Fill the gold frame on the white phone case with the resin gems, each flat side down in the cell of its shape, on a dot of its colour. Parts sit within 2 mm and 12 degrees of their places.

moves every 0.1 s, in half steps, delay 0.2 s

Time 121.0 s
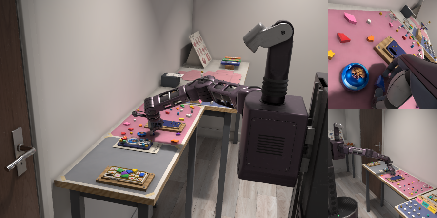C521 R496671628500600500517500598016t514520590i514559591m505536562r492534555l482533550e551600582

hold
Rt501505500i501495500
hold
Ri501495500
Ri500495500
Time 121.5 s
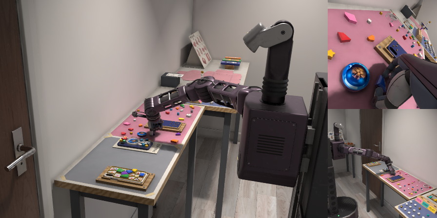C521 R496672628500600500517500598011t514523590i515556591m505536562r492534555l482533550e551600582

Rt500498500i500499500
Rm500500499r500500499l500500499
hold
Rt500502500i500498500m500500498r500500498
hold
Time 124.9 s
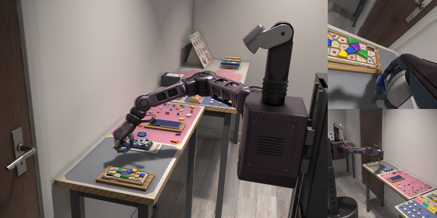C521 R468656548500600500431500428009t514523590i515553592m506536560r492534553l482533548e545595579

R482516439500444500500e441528449
R486522456500458502500
R495532475500476502500
R498530487
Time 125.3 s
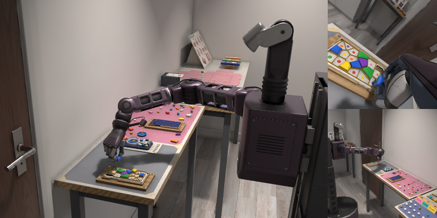C521 R464659536500600499465499406009t514523590i515553592m506536560r492534553l482533548e533601569

R501516496502498500500
hold
hold
hold
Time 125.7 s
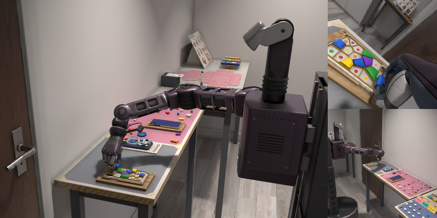C521 R464663534500600500470500405009t514523590i515553592m506536560r492534553l482533548e531603567

R500504498
R500508500
R502508500500502500500
R502504498
R502502498
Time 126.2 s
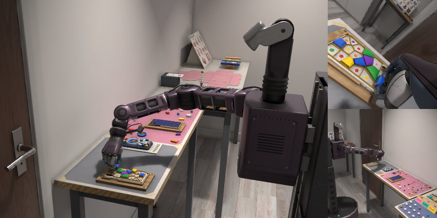C521 R464665535500600500469500405009t514523590i515553592m506536560r492534553l482533548e531604567

hold
hold
hold
Ri500499500
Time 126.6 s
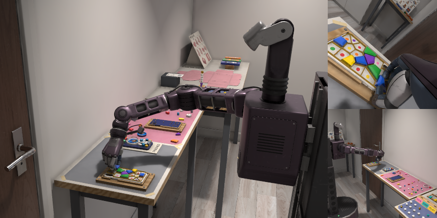C521 R464665535500600500469500405009t514523590i515553592m506536560r492534553l482533548e532604567

Rt501500500i500499500
Rt500498500i500502500
Rt499495500i499504499
Rt499496500i500504500
Rt500499500i500504500m500500501r500500501l500500501
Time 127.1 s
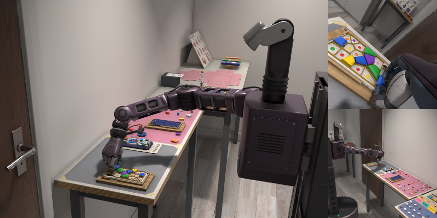C521 R464665535500600500469500405011t515522590i515554592m506536560r492534553l482533548e532604567

Rt500501500
Rm500500502r500500502l500500501
R500490498l500500501
R502472498
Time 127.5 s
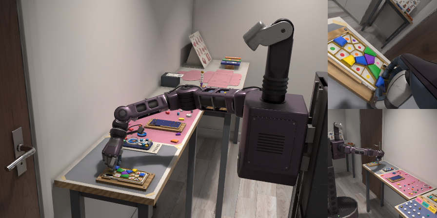C521 R464665535500600500469500405015t514520590i514559592m506536561r492534554l482533549e532604567

R510460510500504500500
R523456529500508500500
R538466555500516500500e551474549
R557482581500524500500e577480562
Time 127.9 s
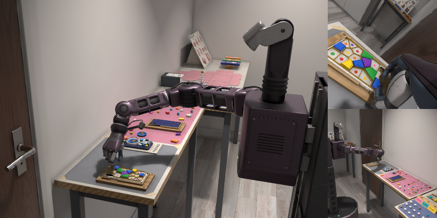C521 R466658538500600500466500406015t514520590i514559592m506536562r492534555l482533550e535601571

R570494598500530500500e593486564
R575496607500534500500e603488557
R575500607500534500500e599492546
R577502607500534498500e596496538
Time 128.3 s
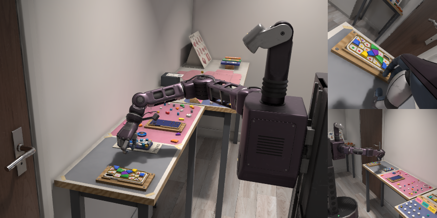C521 R479656557499600500447500415015t514520590i514559592m506536562r492534555l482533550e553597583

R576498609500534498500e592498529
R576498609500532500500e592500520
R576500609500532500500e583498514
R575500607500532500500e574496509
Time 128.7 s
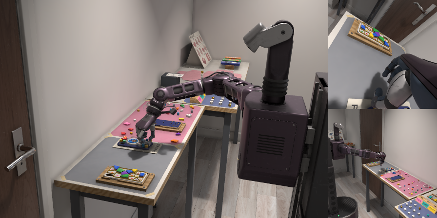C521 R495656581500600500428499430015t514520590i514559592m506536562r492534555l482533550e573596590

R576498609500534498500
R576498609500534498500
R575500607500534498500
R573502606502532500500
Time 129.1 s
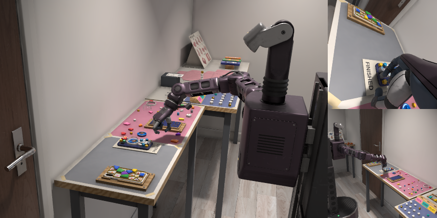C521 R509656601500600499415500447015t514520590i514559592m506536562r492534555l482533550e585596591

R563510592502528500500
R551524573502524500500
R533532547500516498500
R516532522500508498500
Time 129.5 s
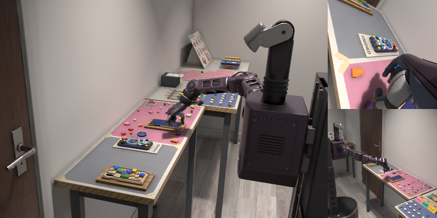C521 R523658622499600499406499467015t514520590i514559592m506536562r492534555l482533550e592596591

R503522505
R500510500
hold
hold
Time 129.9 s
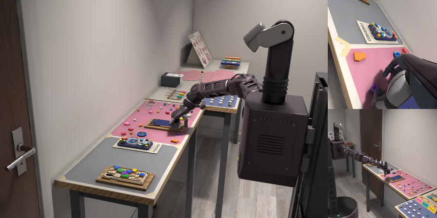C521 R526664627500600500404500472015t514520590i514559592m506536562r492534555l482533550e591598591

hold
hold
hold
R499498496
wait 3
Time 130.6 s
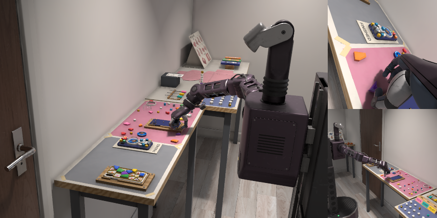C521 R526664627500600500404500472015t514520590i514559592m506536562r492534555l482533550e591598591

R498512498t500497500i500502500
R498524498
R498524498t500498500
R500514498
R500504498
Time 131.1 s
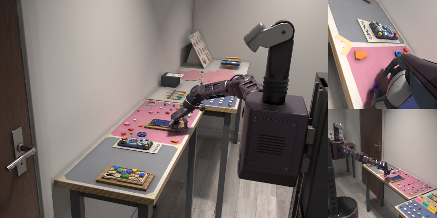C521 R526667627500600500404500472018t514517590i514561592m506536562r492534555l482533550e589600591

hold
hold
R501500496
R501504496
R500506498
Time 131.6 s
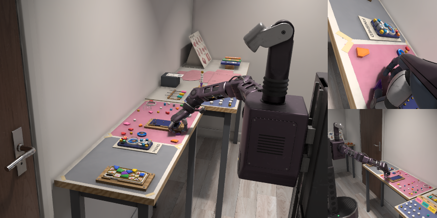C521 R526668627500600500404500472019t514517590i514561592m506536562r492534555l482533550e589600591

R500506498
R500504498
R500504498
R500506498
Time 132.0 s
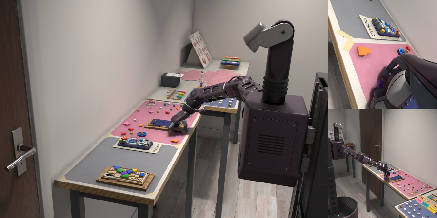C521 R526670627500600500404500472019t514517590i514561592m506536562r492534555l482533550e589601591

R499506496
R499504496
hold
hold
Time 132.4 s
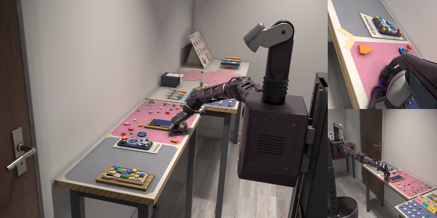C521 R526671627500600500404500472019t514517590i514561592m506536562r492534555l482533550e588601591

R500498498
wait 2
R500498498502498500500
R500498500
hold
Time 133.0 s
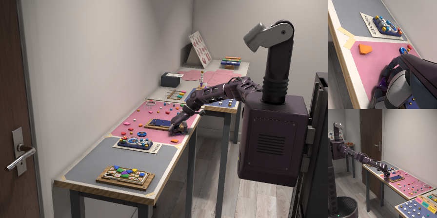C521 R526672627500600500404500472019t514517590i514561592m506536562r492534555l482533550e588601591

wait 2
Rt500505500i500495500
hold
Ri500495500
Rt500502500i500495500
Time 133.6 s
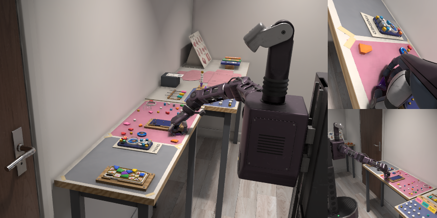C521 R526671627500600500404500471015t514520591i514558592m506536562r492534555l482533550e588601591

Rt500499500i500499500
Ri500499499m500500499r500500499l501500500
Rl501500499
Rt500502499i500498499
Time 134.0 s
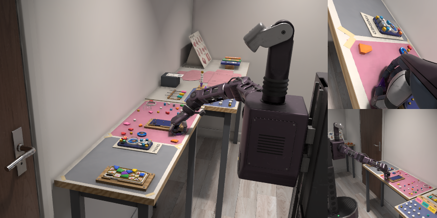C521 R526671627500600500404500471013t514521591i514555592m506536562r492534555l482533550e588601591

Rm500500499r500500499
hold
hold
R499480496
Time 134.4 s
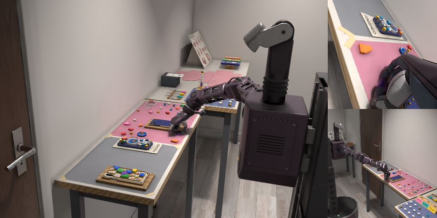C521 R526671627500600500404500471012t514522590i514555591m506536561r492534554l482533549e588601591

R498458491500496500500
R493438474500488500500
R485432452500476500500
R471446423500462500500
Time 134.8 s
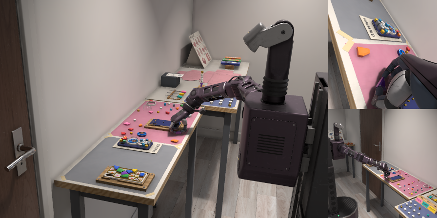C521 R526666626500600500405500469011t514522590i514555591m506536560r492534554l482533549e591599591

R463468399498450500500e493488503
R458486385498442500500e477492502
R456496381500440500500e467496502
R455500379500440500500
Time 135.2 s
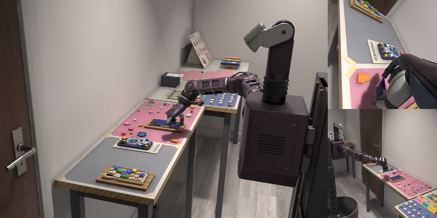C521 R519656609500600500418500443011t514522590i514555591m506536560r492534554l482533549e590596591

R455498377498440500500
R457500379498440500500
R457500379498440500500
R457498379500440500500e417500487
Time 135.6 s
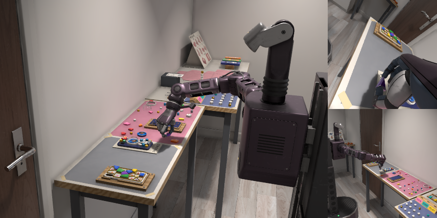C521 R510656584500600500450500413011t514522590i514555591m506536560r492534554l482533549e580597591

R456498381500440500500e410500480
R457498379500440500500e400500472
R457500379498440500500e396506461
R457500379498440500500e392500450
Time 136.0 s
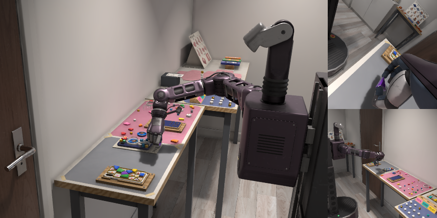C521 R501656559500600500492500400011t514522590i514555591m506536560r492534554l482533549e561597587

R456500381498440500500e390482437
R458500384500442502500
R459500388500444502500e397478414
R468514404500452500500e411484413
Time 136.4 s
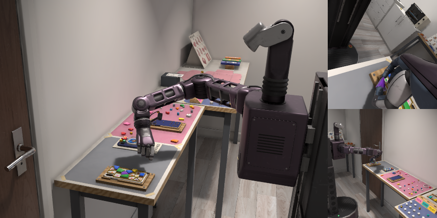C521 R492657534500600500535500406011t514522590i514555591m506536560r492534554l482533549e538595573

R476526428502466500500e435494426
R488532457500480500500e463510452
R495526483500492502500
R501516496
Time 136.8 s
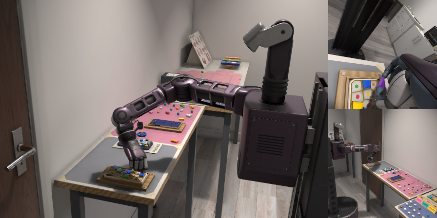C521 R486660517501600500561500421011t514522590i514555591m506536560r492534554l482533549e525593560

hold
R500500498500500500500
hold
hold
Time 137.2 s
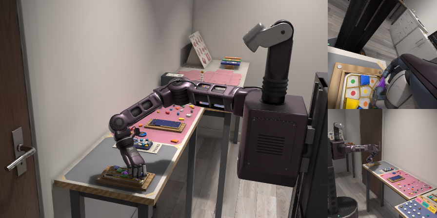C521 R485663516500600500564500423011t514522590i514555591m506536560r492534554l482533549e523595557

R500504498
R500508498
R500508498
R500504498
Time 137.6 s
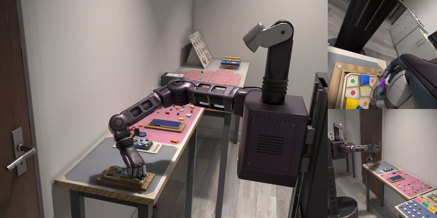C521 R485664516500600500564500423011t514522590i514555591m506536560r492534554l482533549e522596557

hold
R502500498
hold
hold
hold
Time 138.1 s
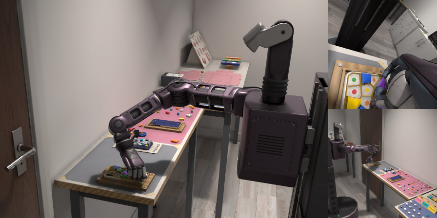C521 R485665516500600500564500423011t514522590i514555591m506536560r492534554l482533549e523597557

hold
hold
hold
R502500498
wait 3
Rt501500500i500499500
Rt500501500i500499500
Rt500498500i500502500
Rt499495501i499504500
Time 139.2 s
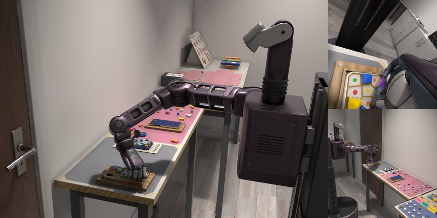C521 R485665516500600500564500423012t514522590i514555592m506536560r492534554l482533549e523597557

hold
Rt500499500i500504500
Ri500502500m500500501r500500501l500500501
hold
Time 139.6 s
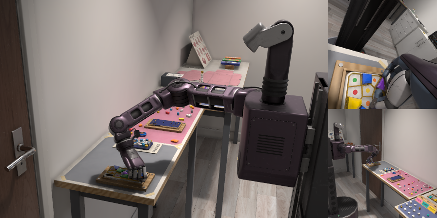C521 R485665516500600500564500423018t514518591i514560592m506536560r492534554l482533549e523597557

R500490498500502500500m500500502r500500501
R500472498t500499500r500500501
R502460511500508500500
R505458527500520500500
R504468552500538500500e541474549
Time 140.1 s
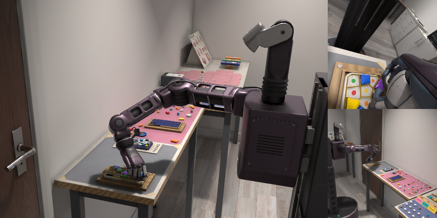C521 R485662516500600500563500422018t514518590i514560592m506536562r492534555l482533550e524594559

R505484576500554500500e557482562
R506496593500564500500e566490566
R506498601500570500500e575496566
R506498601502572500500e574496558
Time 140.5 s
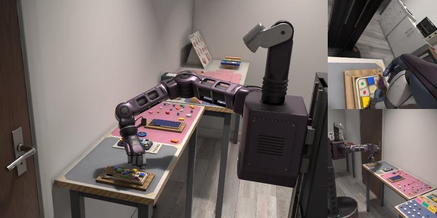C521 R485657529500600500536500407018t514518591i514560592m506536562r492534555l482533550e535590571

R506498601502572500500e575506552
R506498603500572500500e578510546
R506500603500570500500
R506500601502570500500
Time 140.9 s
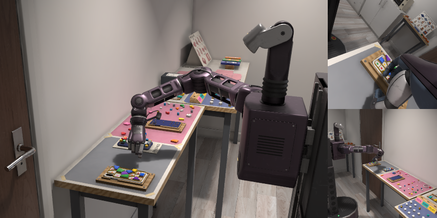C521 R486656551500600500485500401018t514518591i514560592m506536562r492534555l482533550e551591582

R506500601502572500500
R506498603500572500500e549496518
R506498603500572500500e544492513
R506498603502572500500e538498512
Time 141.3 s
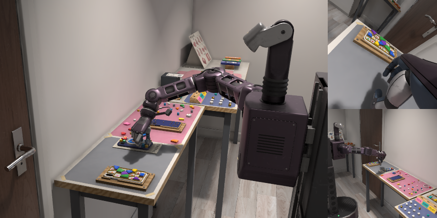C521 R488657573500600500437500422018t514518591i514560592m506536562r492534555l482533550e563591587

R504498601502572500500e535504509
R504498603502572500500
R506500603502572500500
R506500603500572500500
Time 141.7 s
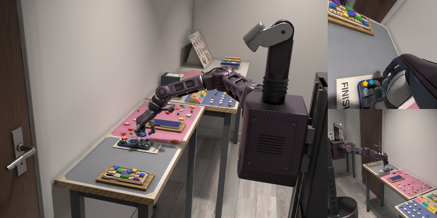C521 R488657595500600500407500464018t514518591i514560592m506536562r492534555l482533550e570591589

R504498603500572500500e494502499
R503498596502568498500e486508497
R502498590502564498500e478512496
R504500572502552500500
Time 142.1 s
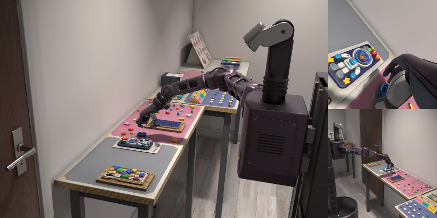C521 R490657617500600499401500515018t514518591i514560592m506536562r492534555l482533550e569591589

R502498549502536500500
R501498525502520498500
hold
hold
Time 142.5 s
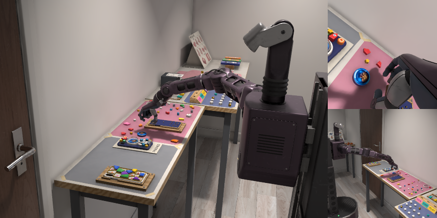C521 R490657631500600499412500547018t514518591i514560592m506536562r492534555l482533550e565592588

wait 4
R501498496
hold
hold
B500499500
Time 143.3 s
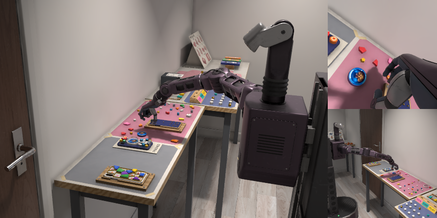C521 R490657632500600500412500548018t514518591i514560592m506536562r492534555l482533550e565592588

B501495500
B504486500
B507476500
B510467500
B512459500
